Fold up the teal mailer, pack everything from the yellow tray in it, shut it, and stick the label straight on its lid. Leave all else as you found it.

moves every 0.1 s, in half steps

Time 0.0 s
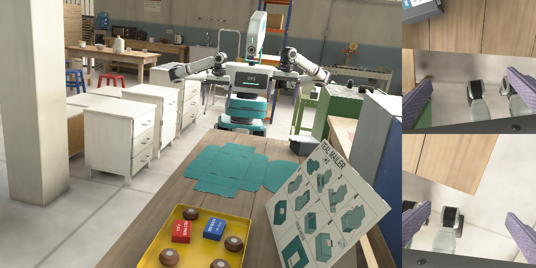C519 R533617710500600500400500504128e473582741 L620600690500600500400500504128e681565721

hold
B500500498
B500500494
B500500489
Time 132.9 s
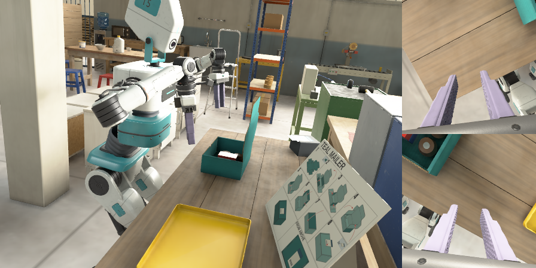C519 R499608528517599502511500401040e442571478 L535608667514599491444500417040e502567740

B460501477
B471500483
B488500493
hold
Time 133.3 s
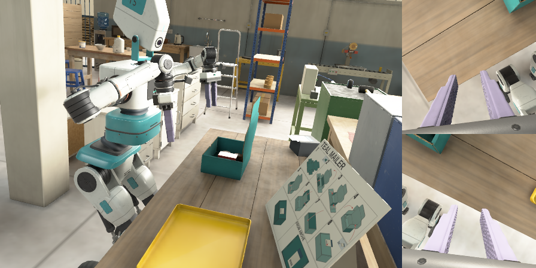C519 R485607528518598501507500400040e422571481 L526607666514599490440501420040e495567740

hold
hold
hold
hold
hold
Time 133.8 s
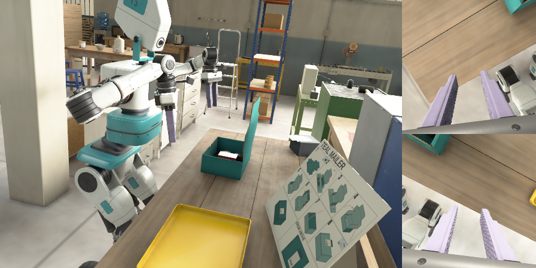C519 R486607528517598501508500400040e423571481 L527608666514599490441500420040e496567740

R515500497501514502497 L513500491499486503496
R533498495502532503500 L530498480499468503500
R552498491505548504500 L547498470499452506500
R566496486505562504500 L559496462498440508500
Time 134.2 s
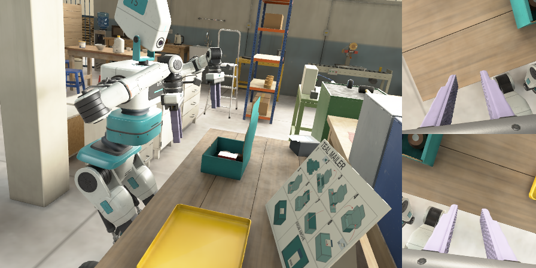C519 R491607527516599500491501400040e431570481 L531607663513599492455499411040e502565735

R575496485506570505500 L566496455498430508500
R579496487506574505500 L569496453497426507500e553474439
R579496487506576505500e561472521 L569496453497426507500e547474438
R579494487505576504500e555466523 L569494453497426507500e544478433
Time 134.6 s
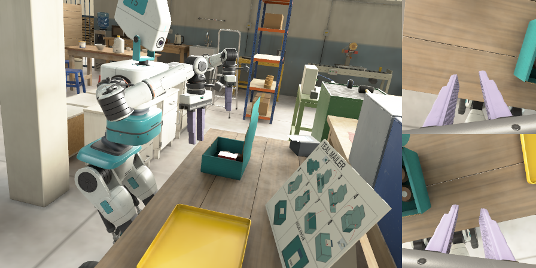C519 R509606524508600498435504424037e447567485 L548606652508600498514496401036e515560720

R579494487505576504500e552464527 L569494453497424507500e540482431
R579494487508574504500e555468530 L571494451497424507500e536484429
R580494489507574503500e557478534 L570496450497428507500
R583496494505572504500e562484540 L569496448497430507500
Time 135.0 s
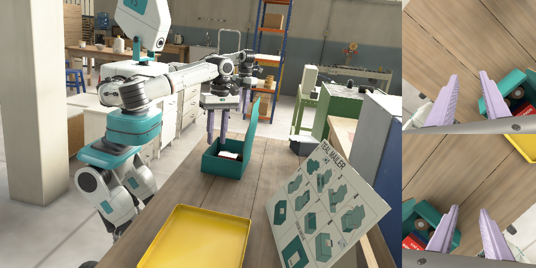C519 R527605521503600500404502473037e460560492 L563605641502600499566498425036e524556704

R589498502505570504500 L571498444497432507500
R591498508505566504500 L569498441496436505500
R574500510504552502500 L557500449498448504500
R554500509503536501500 L541500465498462501500
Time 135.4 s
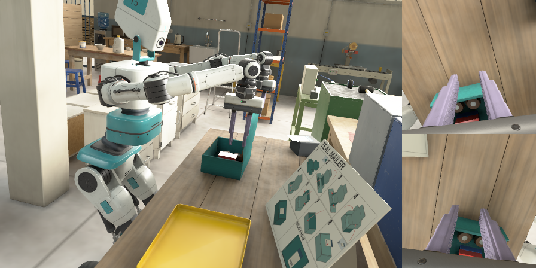C519 R545605523498600503402498521037e475558505 L577605629496600498593503463036e529555683

R529498504501520497500 L521498481499480498500
L508498494
hold
hold
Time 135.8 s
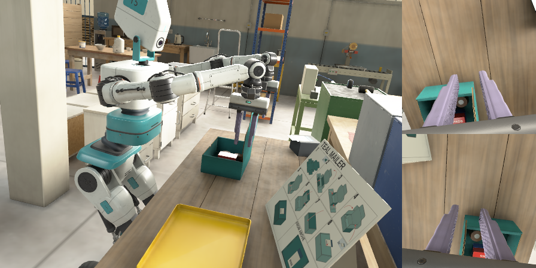C519 R548605523499600504404498529037e478558508 L580605626497600497596502472036e529555679

hold
hold
R503500501
R504500499 L502498499
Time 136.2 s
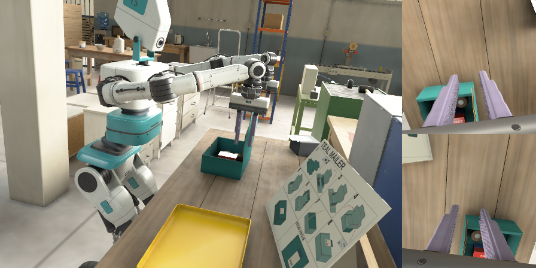C519 R549605523500600504404499529037e478557508 L580605626497600497596502471036e529555680

hold
hold
hold
R505502518501500502484 L494504485501500502484
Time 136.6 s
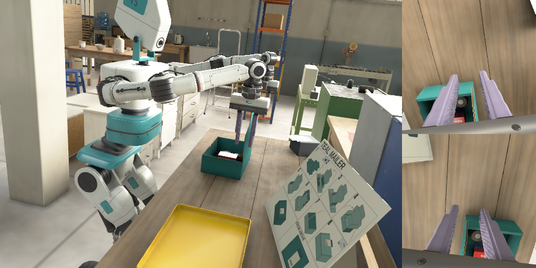C519 R549605523500600504404499529037e478557508 L580604626497600497596502471036e529555679

R510504536501498504500 L489506466
R514504546 L486506454501500502500
R515504550 L486504451
R512504545 L487504456
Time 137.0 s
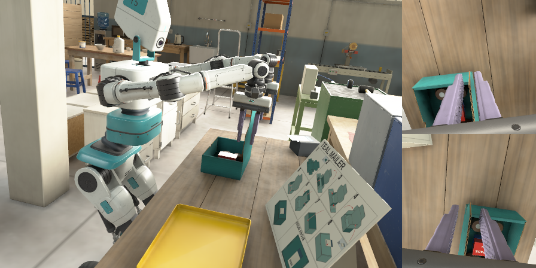C519 R552606534498600504404497528037e483557514 L577606616496600498596503471020e530555672

R509504535 L491504465500500500480
R506502520 L494502480
hold
R500500500502500499469
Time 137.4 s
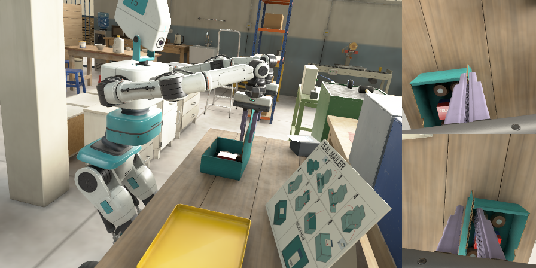C519 R553606538498600504404497528011e484557516 L576606613496600498596503472002e529555669

hold
hold
R500500500500504500500 L500500500498498501500
R496500501500516500500 L496500501498484501500
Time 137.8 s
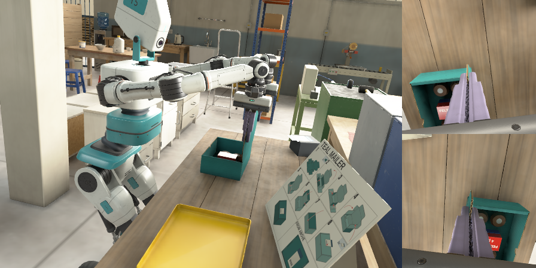C519 R553606538498600504405497531002e484558516 L576606613496600498596503474002e529555669

R491500504498530501500 L489500502500470500500
R487498506498542501500 L485500503500458500500
R484498509498552501500 L483500500501448502500
R483498511498558501500 L482500498501440502500
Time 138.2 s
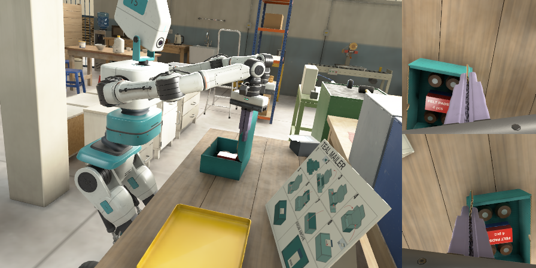C519 R550606539499600504421497561002e482557513 L572606613497600498600503507002e529554672

R484500516498562501500 L481500496502436499500
R486500519498564501500 L479500495502436499500
R489498520498564501500 L480500492500436500500
R492498520498564501500 L482500488501436502500e496486501
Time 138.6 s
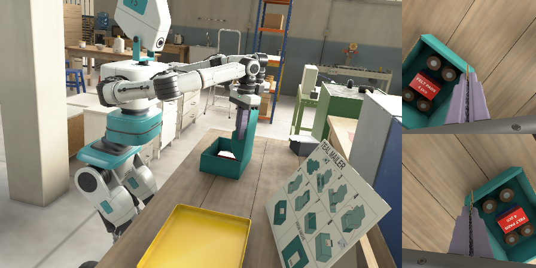C519 R547606543500600503459498591002e480556511 L568606611499600498585502553002e529553675

R492500520498564501500 L484500487503436501500
R493500522497562499500 L483500485502436499500
R493500522496560498500 L483502485499440496500
R496500522498556497500 L485502486499444496500
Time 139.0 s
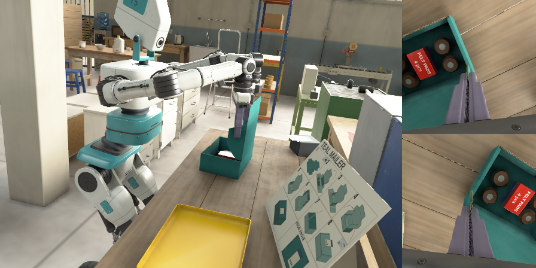C519 R546606548503600500504500600002e480555511 L564606608502600499552500586002e528550675

R498502518498550497500e498488504 L488502486499450496500
R499502516498540494500e496488501 L489502488497460495500
R495504513499530491500e490492492 L490504492496470491500
R486508512495518482500 L483508500494480480500
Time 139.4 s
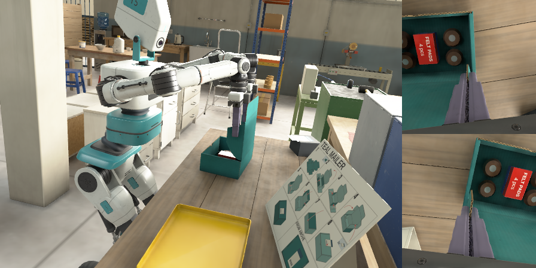C519 R545606550507600498530500595002e479553511 L562606606507600498528500596002e527548676

R475514510491508470500 L476514507491490470500
R468522510488504462500 L471520510488498462500
R467528508488502457500 L469524511489498456500
R468532507488500457500 L469528511489498456500
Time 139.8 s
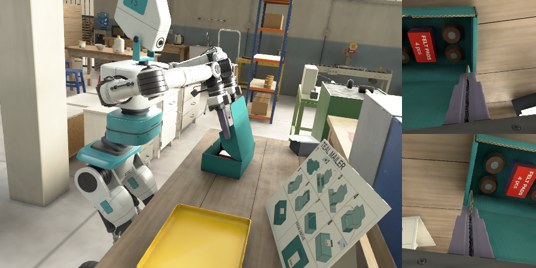C519 R538611553540591487533499594002e469553501 L555611608540591488524502597002e525546690

R470534506489500459500 L471530510490498461500
R475534505491502465500 L477532509491498465500e496496505
R479534505491500470500 L481530508493498468500
R485528503494500477500 L487524506496498476500
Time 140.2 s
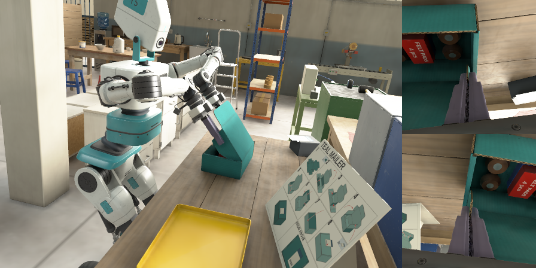C519 R533617554564574480532497595003e465556497 L549618609565574480525504597002e524545693

R489522502498500487500 L492518503497498485500
R494514502499500496500 L497510502
R496510501
hold
L500502500
hold
hold
L500502500502498503514
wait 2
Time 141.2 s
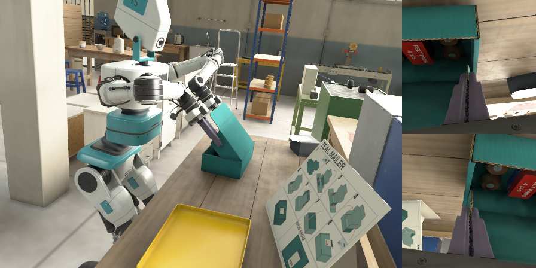C519 R533618555568570479532497595003e467558497 L549619610569570479525504597002e525547691

hold
hold
hold
L487494502501500504500
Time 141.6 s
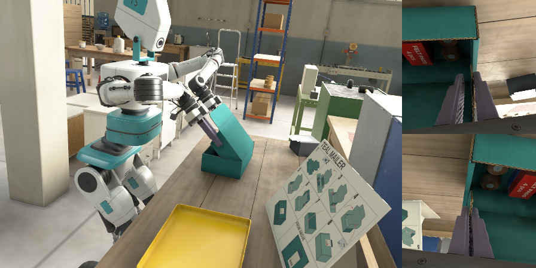C519 R532618555569570479532497595003e467558497 L549619610568571480525503597017e525547691

L465482509504500509500
L453470527509500520500
L454464546512500535500e470472555
L474464564512498550518
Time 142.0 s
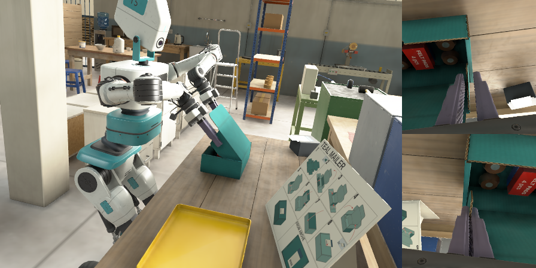C519 R532618555569570480531496595002e466558497 L540614616556581484525502597017e521542697

L502464577507498563500
L513466576491492569500
L512466564472482562500
L504460531452478554500
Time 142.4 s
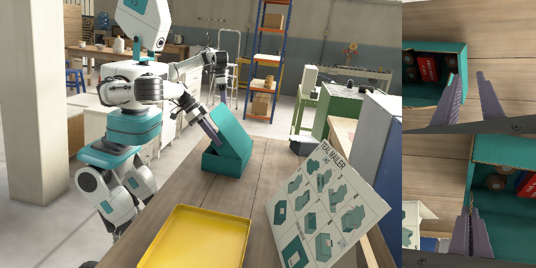C519 R532618556568570480531496595003e467558497 L540606628513596476516522596034e515551717

L499460513447478551500
L501458509446478549500
L501456509445476550500
L501460502445478550500
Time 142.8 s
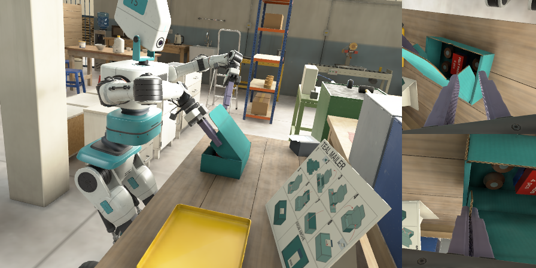C519 R532618555569570480531496595002e466558497 L540596630486577438484560579034e507563731

L502470492446478549500
L500480478446478549500e472536526
L497490463443480548500
L497498461448482545500
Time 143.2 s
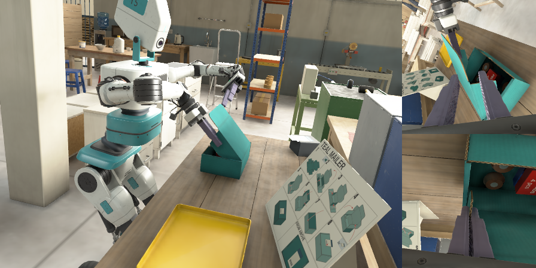C519 R532618555569570480531496595002e466558497 L540592627476543413453573549034e501572737

L500500468460484537500
L501500480473488524500
hold
hold
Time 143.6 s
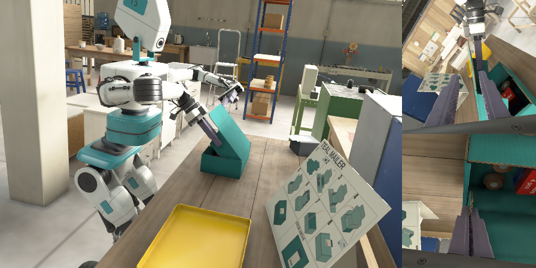C519 R532618555568570480531496595002e466558497 L540592621479512403432569523034e499577738

hold
hold
L492502481500498500490
L484504462500496500500
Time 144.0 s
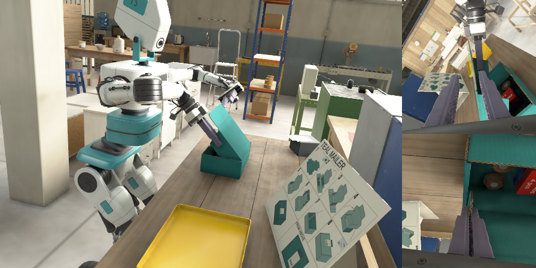C519 R532618555568570480531496595002e466558497 L539592620480512403432569523034e499577738

L479508451500496500500
L478508450499496498500
L478508454501496497500
L483506465502496499500
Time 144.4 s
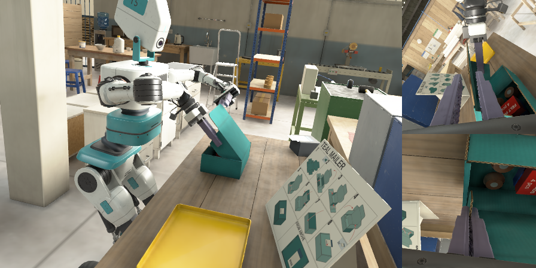C519 R532618555568570480531496595002e466558497 L535593610483512402432570521024e502578736

L491504480500496500500
hold
hold
L501500502500500500476
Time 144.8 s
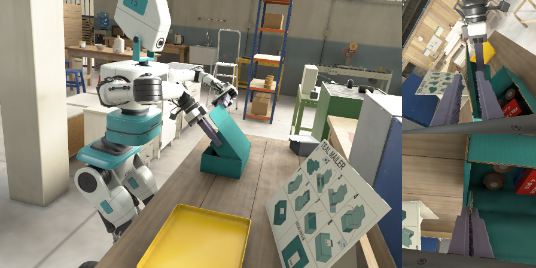C519 R532618555568570480531496595002e466558497 L533594607485512402432570519024e502578736

hold
hold
hold
hold
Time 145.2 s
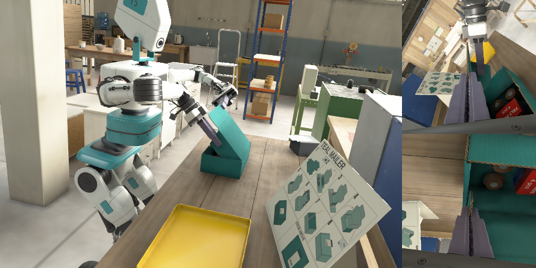C519 R532618555569570480531496595002e466558497 L533594607485512402432570520002e502578736

L502502499500500500500
hold
hold
R501506494501502504514
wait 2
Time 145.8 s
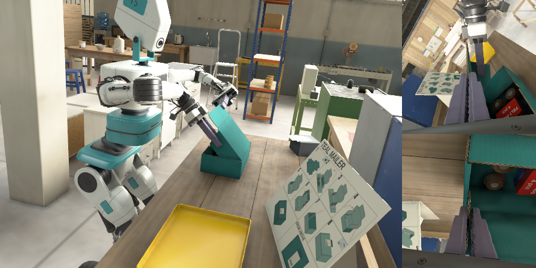C519 R532619555568570480531496595016e466558497 L533594607484513402432571520002e502578736

hold
hold
hold
R491496501501500502500
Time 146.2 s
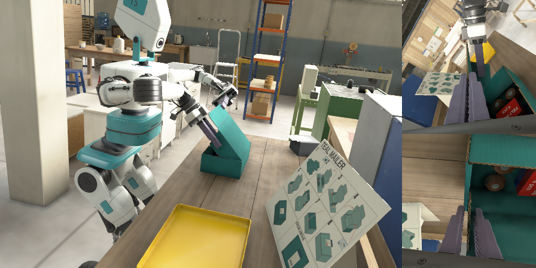C519 R532619555567571480532496595016e466558497 L533594607484513402432571520002e502578736

R474486508502500506500
R456476511503500512500e488472501
R440470512505500521500
R443470488508500533500
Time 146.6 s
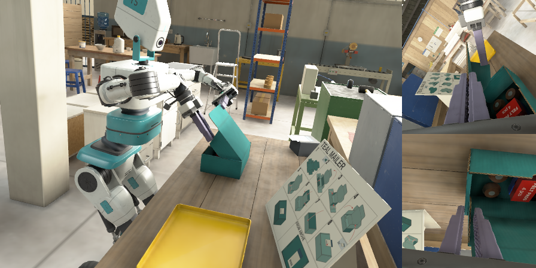C519 R521614557558580483532497595016e463553497 L533594607484513402432571520002e502578736

R460474452513500547500
R475474442511490551534 L497506499497500492500
R483468458502472545500 L491514501492500474500
R491466480494458531500 L486520505488500457500
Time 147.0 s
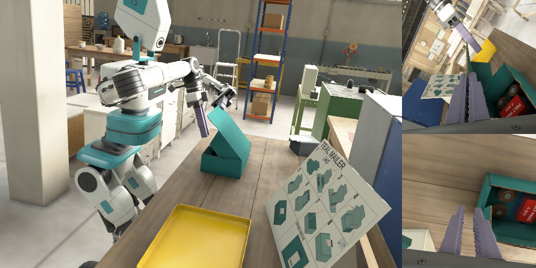C519 R516607547530595492519503598017e453553491 L532595607486511402442580517002e501579736

R497470499487448516500 L488524503485500447500
R501472512484442509500 L489526502483500439500
R501472516485442506500 L489532502480500431500
R502472518486442505500e512484514 L492534503479500427500
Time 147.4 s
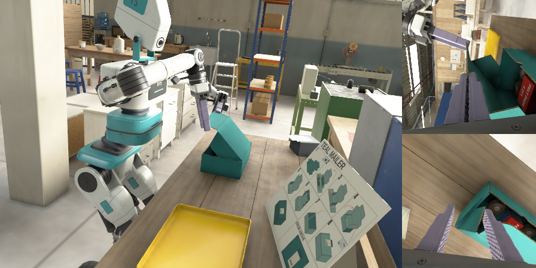C519 R516600549526596493475513596050e456551493 L529602608489503401485599504002e498585738

R504474519485442506500e515482514 L496534501480500429500
R509478530486444507520e527484522 L500534500480498429500
R516486548487446506500 L502536499480498429500e505534489
R522496560489450505500 L506534498480500429500e510536483
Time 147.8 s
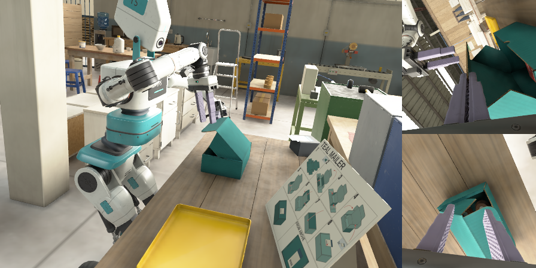C519 R518596557524597494437520575052e462548498 L529609608488493401537592489002e498593737

R525502568491458504500 L509530499481500433500e509538482
R527506568492464503500 L511526498483500439500e509534482
R527508568492468503500 L509522496484498445500
R527508568492468503500 L508518497488498455500
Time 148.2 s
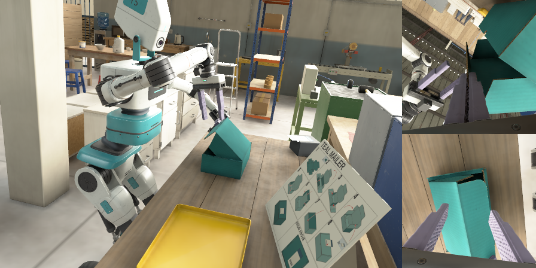C519 R524598573522597494418522553070e474545509 L531615607484487402572566479002e500600732

R526508570492466503500 L506514498491500465500
R526510567494468502500 L504510499494500477500
R527516564494470502500 L502504499498500489500
R524528549496476501500
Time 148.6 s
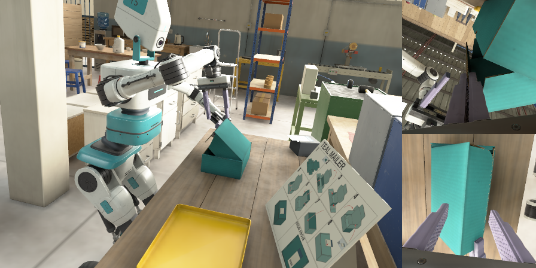C519 R530601587522597494408523531070e483545522 L532616607482485403580555476002e501604730

R520542525497486499500
R515548507
R512548499
R511544498
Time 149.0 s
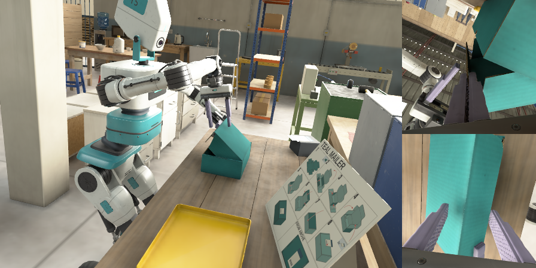C519 R533611589522597494406523527070e487550525 L532616607482485403580555477002e501604730

R509536496
R506524498 L500500500501500497511
hold
hold
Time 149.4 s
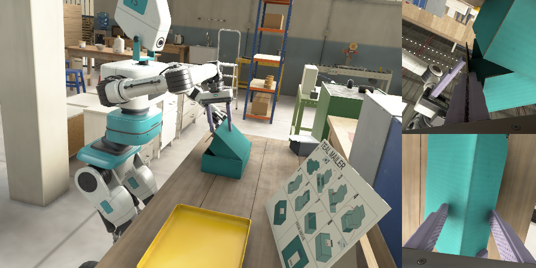C519 R534615589523597494407523527071e488553525 L532616607482485403580555477002e501604730

hold
hold
hold
L498500501500500500513
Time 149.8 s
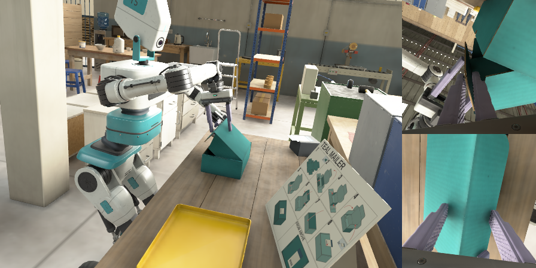C519 R534615589522597494407523527072e488553525 L532616607481485403581554476023e501603730

L496498501
L494496502
L492494503
L495498513
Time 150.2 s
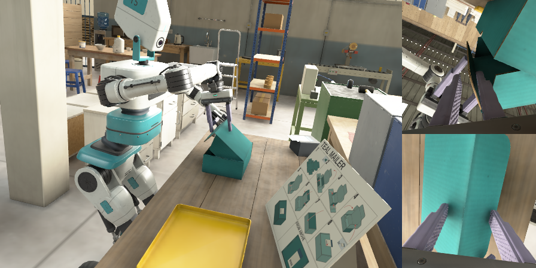C519 R534615589522597494407523527071e488553525 L531615608482485403581554477026e500603731

L500502529
L509506545
L512508557
L510508556
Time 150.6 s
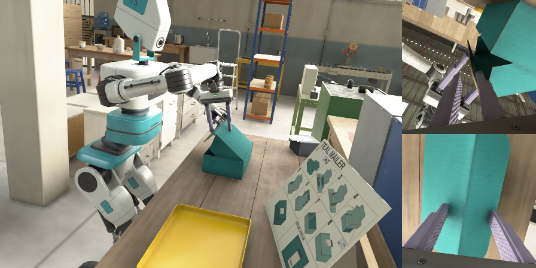C519 R534615589522597494407523527071e488553525 L532616617482485403581554477026e497600735

L507508546
L506506530
hold
hold
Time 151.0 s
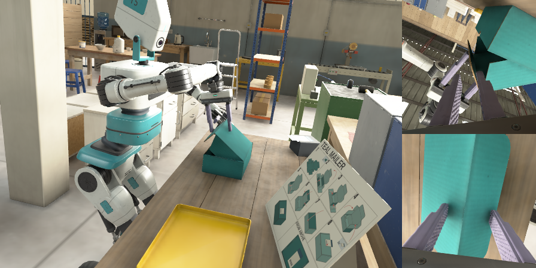C519 R534615589522597494407523527071e488553525 L533617624482485403581554477026e495598737

hold
hold
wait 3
L520498494509504492474
L543494485520508484500
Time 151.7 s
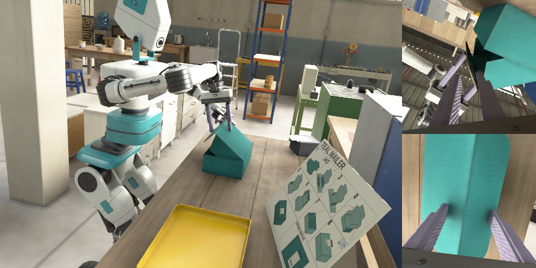C519 R534615589522597494407523527071e488553525 L535617623480488403582553477026e496598736

L569490480529510475500
L585488476536512468500e569472453
L596488470543514463500
L599490464548514460500
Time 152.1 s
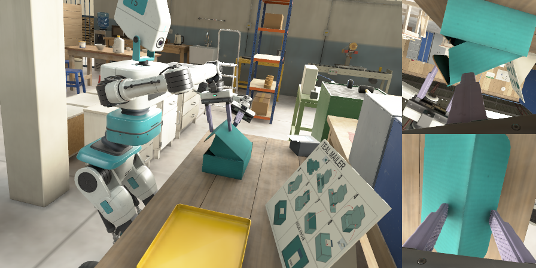C519 R534615589522597494407523527071e488553525 L555614617471525408591536481000e511593725

L585500447549514459500
L565514429548514460500
L546524415546514461500
L534530411542514462500
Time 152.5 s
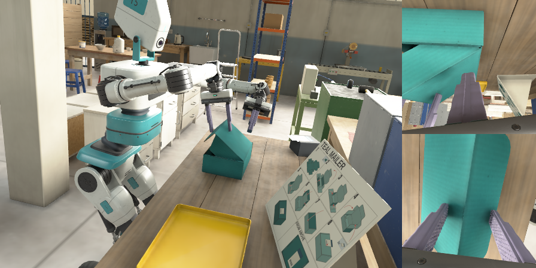C519 R534615589522597494407523527071e488553525 L567617603473559424596517479000e527582702

L527532411538514464500
L523536417536512468500
L509544428524508479500
L492552442512502489500
